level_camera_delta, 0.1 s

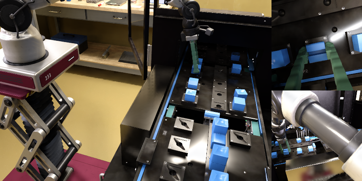R 278 488 924, 25 96 -9, -32 -1 -95, 36. Camera 706, 0 55 83, 100 0 0

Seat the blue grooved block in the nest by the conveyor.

R500501499500500501490
